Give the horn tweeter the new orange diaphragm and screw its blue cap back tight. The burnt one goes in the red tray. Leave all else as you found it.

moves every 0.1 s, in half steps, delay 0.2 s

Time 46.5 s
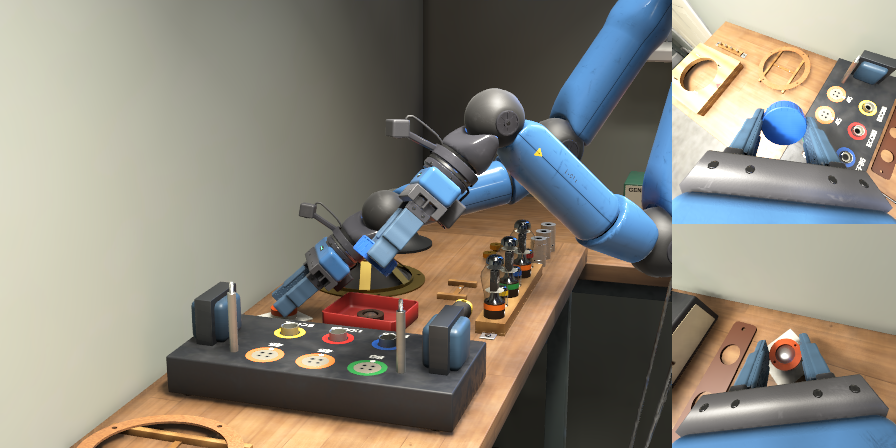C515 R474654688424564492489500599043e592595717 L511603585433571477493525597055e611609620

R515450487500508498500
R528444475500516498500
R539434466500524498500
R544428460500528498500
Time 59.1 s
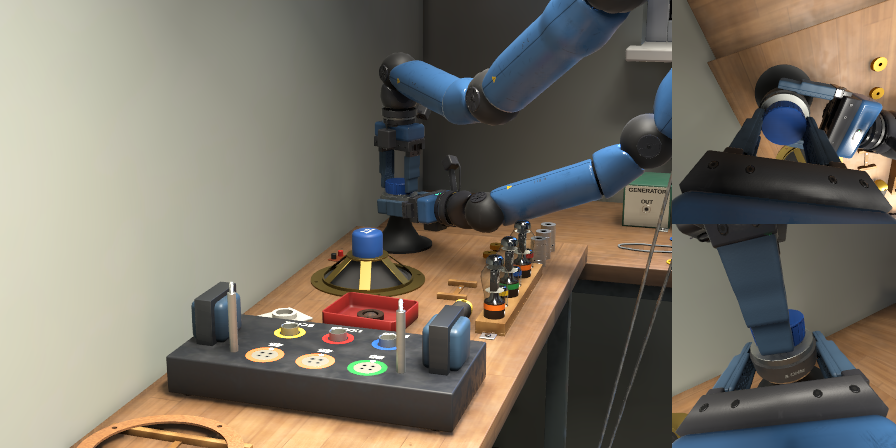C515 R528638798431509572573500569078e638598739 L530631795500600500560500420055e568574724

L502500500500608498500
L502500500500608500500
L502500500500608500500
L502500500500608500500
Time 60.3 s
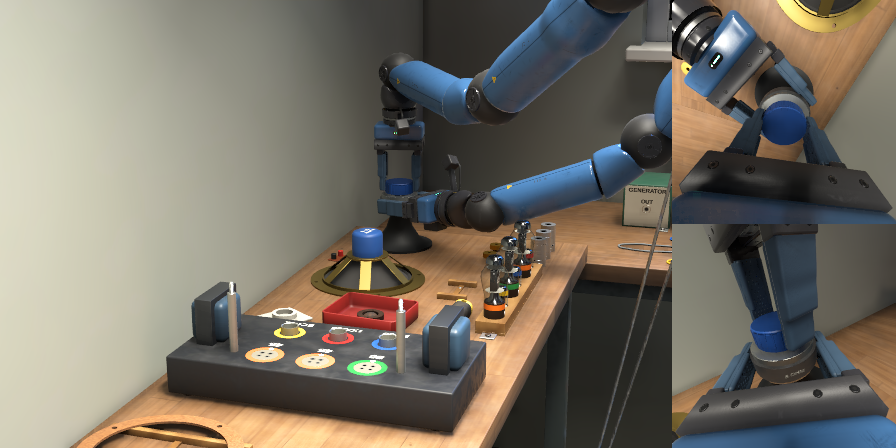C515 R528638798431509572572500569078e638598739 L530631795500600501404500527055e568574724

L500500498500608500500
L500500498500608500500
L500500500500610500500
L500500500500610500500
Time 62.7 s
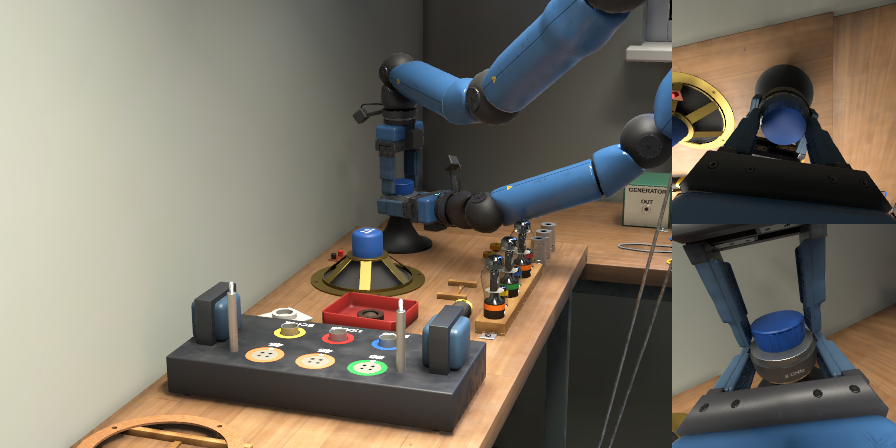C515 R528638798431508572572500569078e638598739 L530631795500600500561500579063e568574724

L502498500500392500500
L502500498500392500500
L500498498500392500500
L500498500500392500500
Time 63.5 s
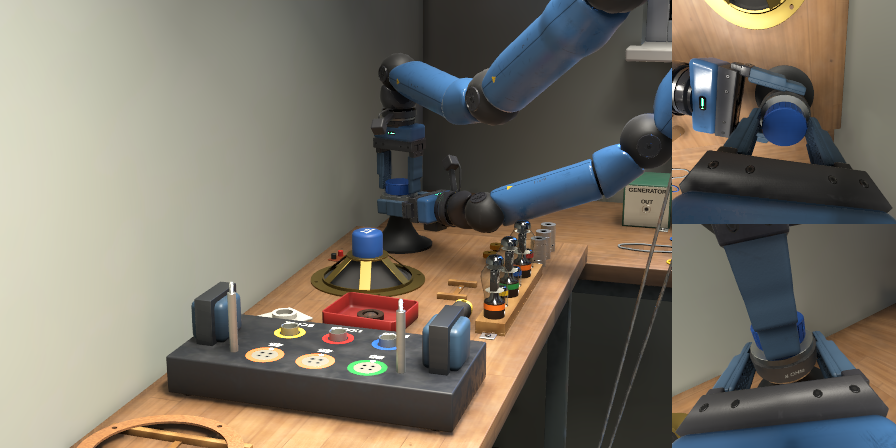C515 R528638798431508572572500569078e638598739 L530631795500600500417500556063e567574724

L500498498500390500500
L500500500500392500500
L502500500500392500500
L502498500500392500500
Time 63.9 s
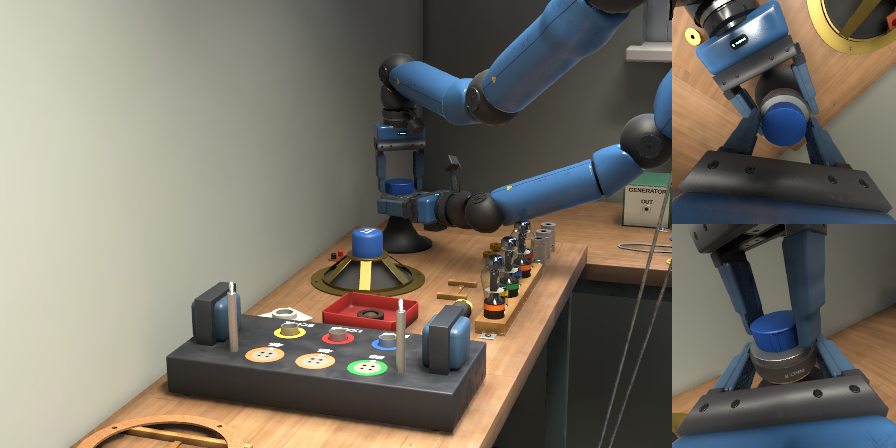C515 R528638798431508572572500569078e638598739 L530631795500600500403500476063e568574724

L502498498500392500500
L500498498500392500500
L500498498500392500500
L502498500500392500500
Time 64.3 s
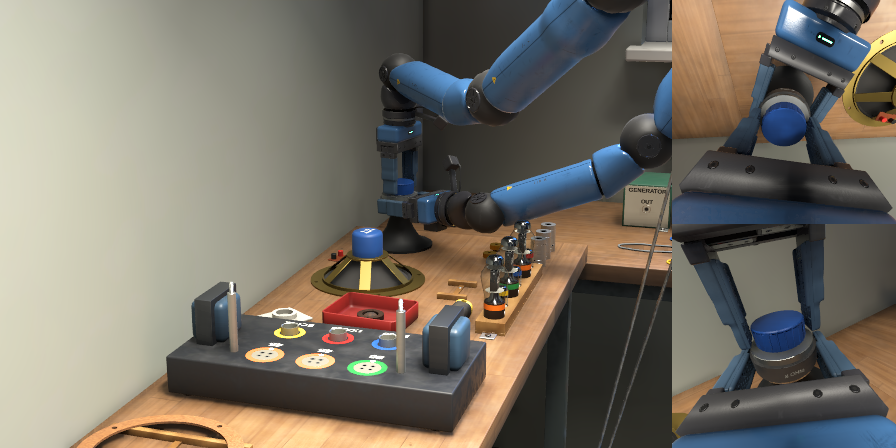C515 R528638798431508572572500569078e638598739 L530632795500600500452500412063e568574724

L502498500500392500500
L502498500500392500500
L500498498500392500500
L500500498500392500500
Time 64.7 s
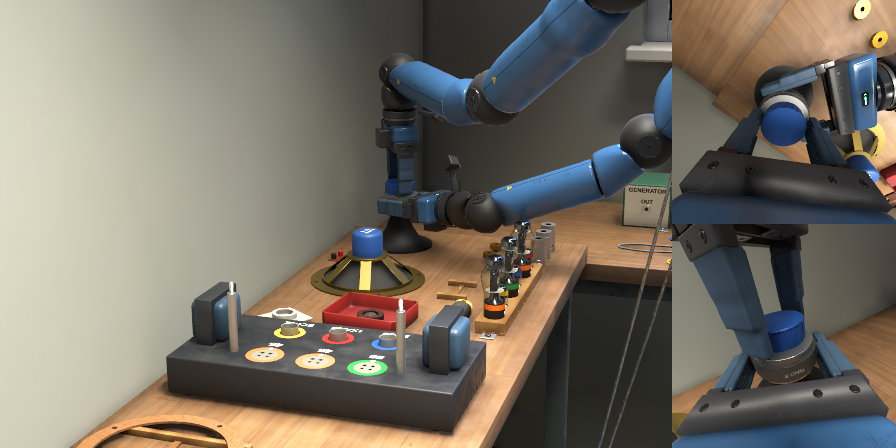C515 R528638798431508572573500569078e638598739 L530631795500600500532500405063e568575724

L502500500500396500500
L502498500500426500500
L502498500500460500500
L500498498500482500500
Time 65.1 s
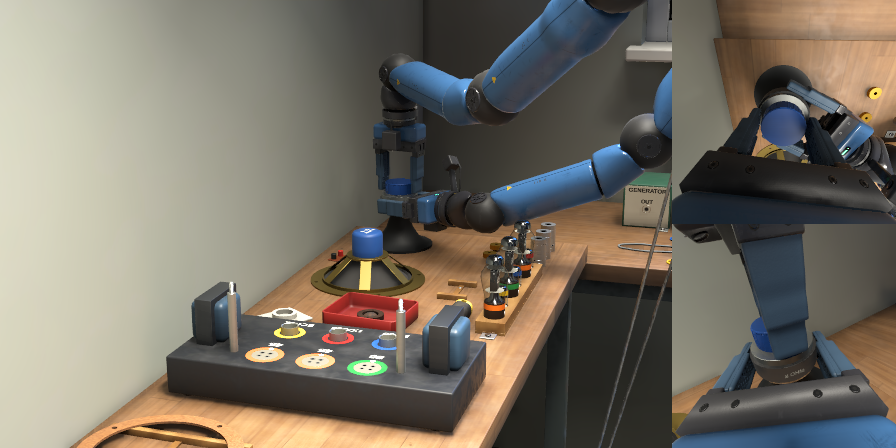C515 R528638798431508572573500569078e638598739 L530632795500600500590500456063e568574724

hold
hold
L502498500500500500483
hold
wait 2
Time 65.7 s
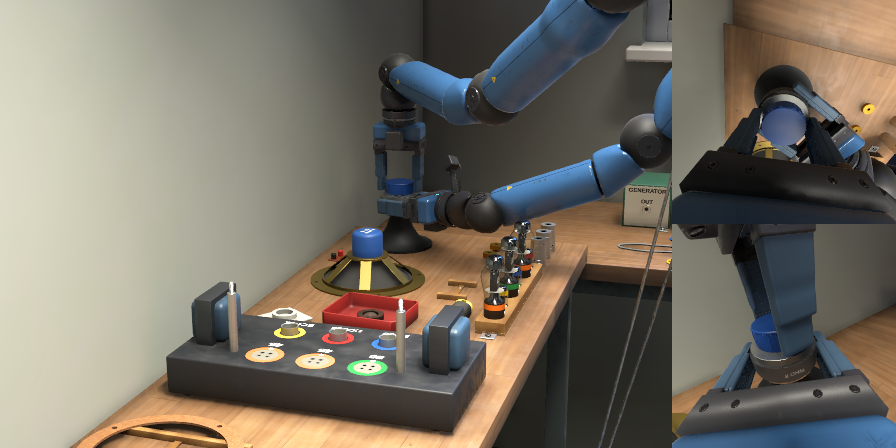C515 R528638798431508572572500569078e638598739 L530631795500600500595500467063e568574724

hold
hold
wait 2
L502500498500512500500
L502500498500530500500
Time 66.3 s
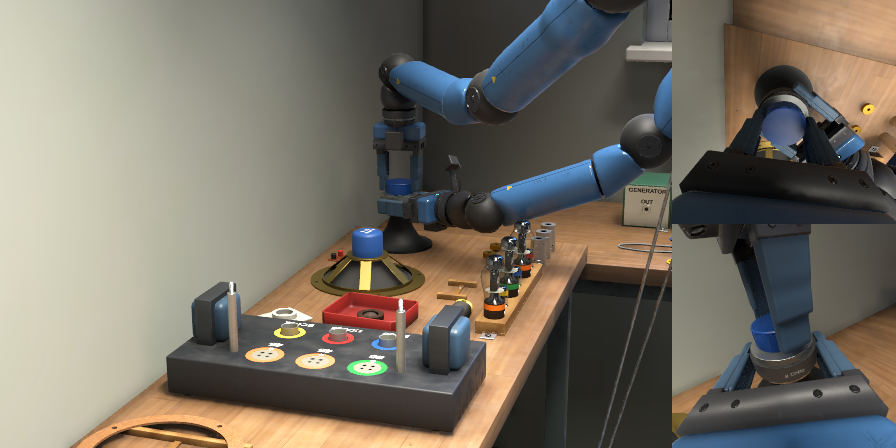C515 R528638798431508572573500569078e638598739 L530631795500600500595500467055e568574724

L502500498500562500500
L502500498500592500500
L502500498500606500500
L502500498500610500500
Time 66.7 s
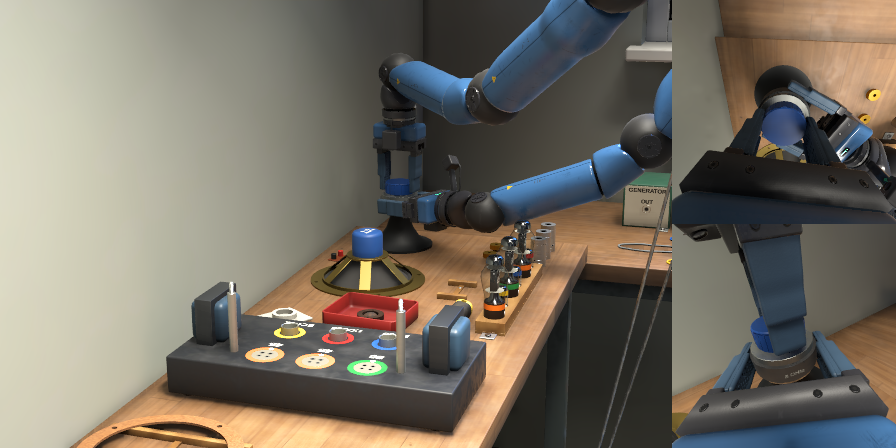C515 R528638798431509572573500569078e638598739 L530631795500600500583500444055e568574724

L502500500500610500500
L502500500500608500500
L502500500500608500500
L502500500500608500500
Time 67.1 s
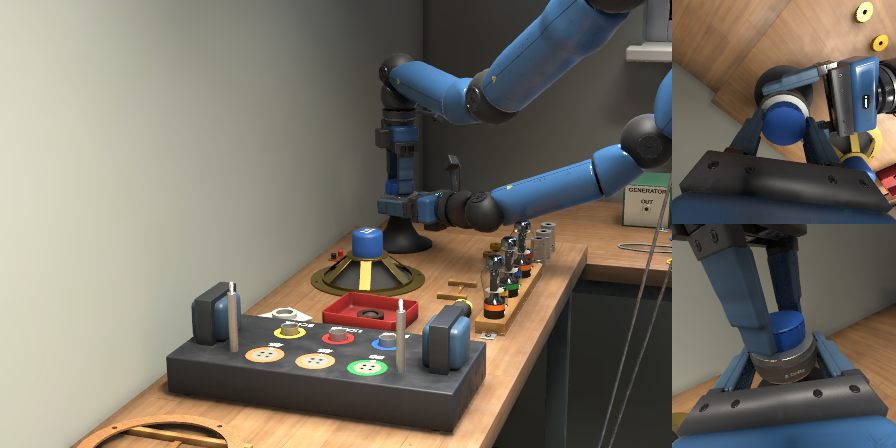C515 R528638798431509572573500569078e638598739 L530631795500600500516500401055e568574724

L502500500500608500500
L502500500500608500500
L502500500500610500500
L502500500500610500500
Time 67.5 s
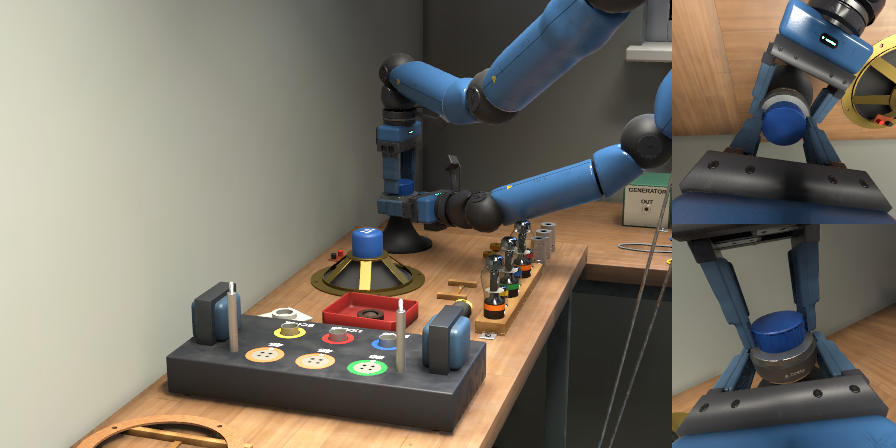C515 R528638798431509572573500569078e638598739 L530632795500600500438500422055e568574724

L502500500500608498500
L502500500500608498500
L502500500500608498500
L502500500500608498500
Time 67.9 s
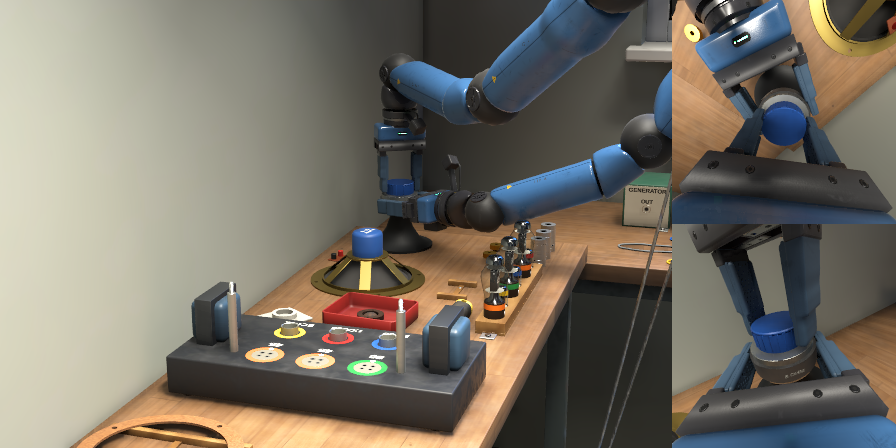C515 R528638798431509572573500569078e638598739 L530632795500600500400500493055e568574724

L502500500500610498500
L502500500500610498500
L502500498500608498500
L502500498500608498500
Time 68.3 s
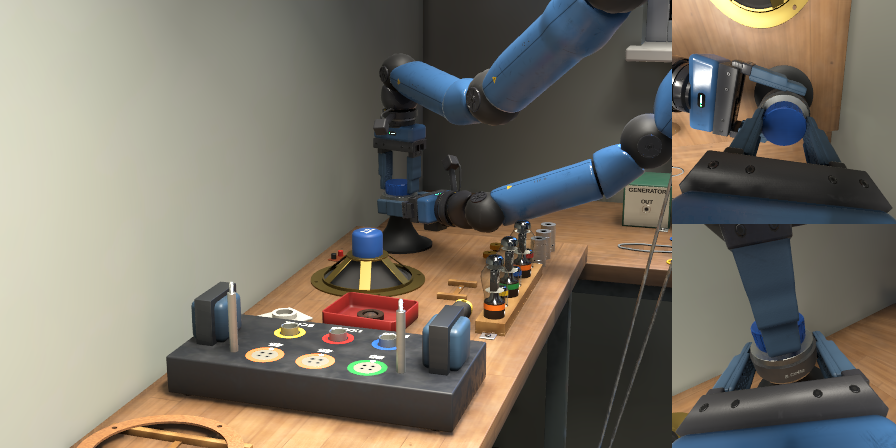C515 R528638798431509572573500569078e638598739 L530632795500600500428500569055e568574724

L502500498498608500500
L502500500500608500500
L502500500498608500500
L502500498498604500500
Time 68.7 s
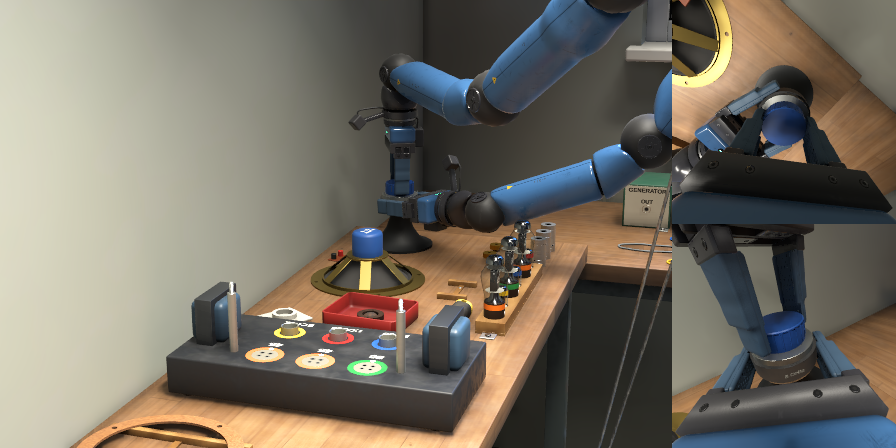C515 R528638798431509572572500569078e638598739 L530632795500600500503500600055e568575724

L502500498498576500500
L502500498498542500510
L502500498498518500508
hold
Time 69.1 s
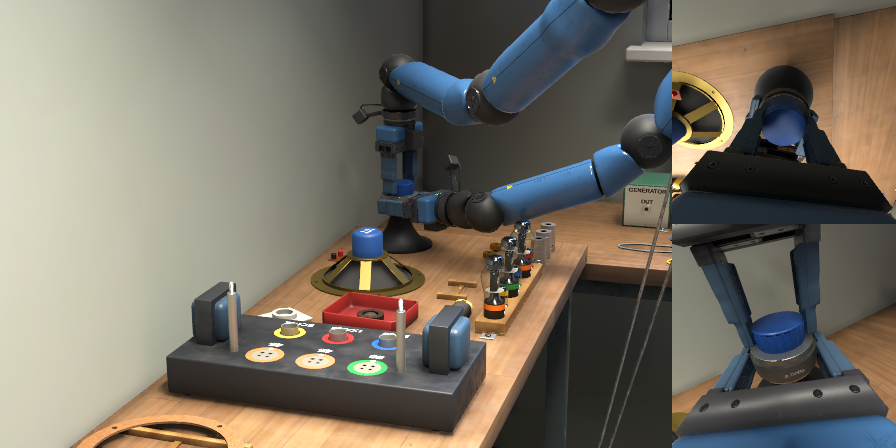C515 R528638798431509572573500569078e638598739 L530632795500600500568500573055e568574724

hold
hold
hold
hold
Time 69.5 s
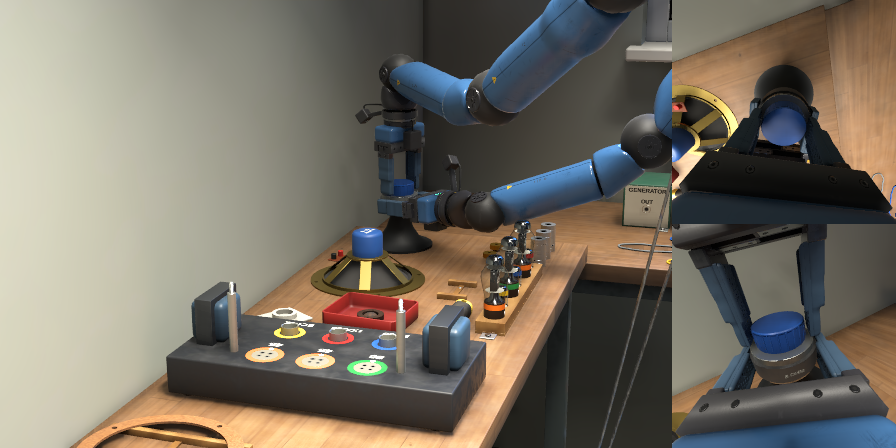C515 R528638798431509572573500569078e638598739 L531632795500600500574500567065e568574724

L500498500
hold
hold
L500498500500468500500
L500498500500434500500
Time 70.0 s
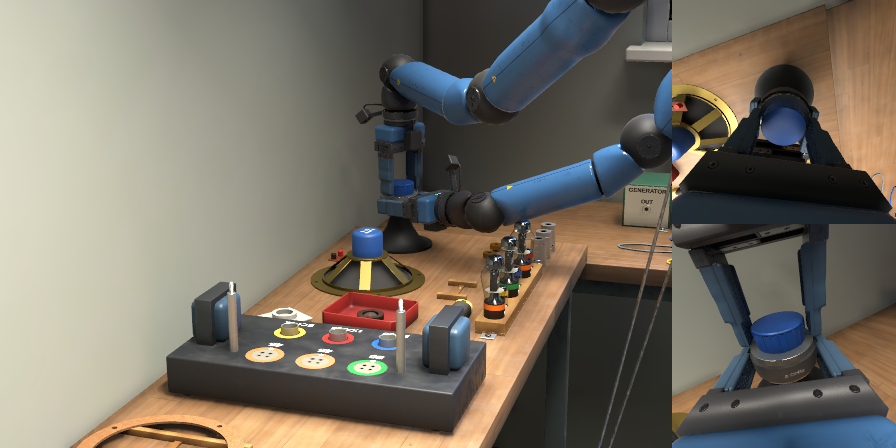C515 R528638798431509572573500569078e638598739 L530632795500600499574500568063e568574724

L500498500502412500500
L502498500500400500500
L502500498500394500500
L502498498500392500500
